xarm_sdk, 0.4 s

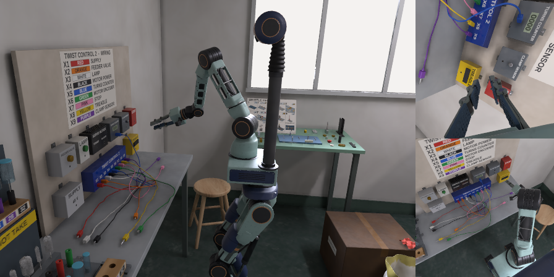R 552 -275 262, 91 -8 -40, 37 55 74, 27. Base. Camera 44 1430 744, 11 -95 -30, -99 -12 2
arm.set_servo_cartesian([551.6, -275.2, 262.3, 118.2, 32.5, 100.9])
arm.set_gripper_position(166)
base.move(0.0, 0.0, 0.0)

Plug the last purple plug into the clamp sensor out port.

arm.set_servo_cartesian([531.5, -323.2, 227.8, 131.4, 40.3, 96.9])
base.move(0.1, 0.0, 0.0)
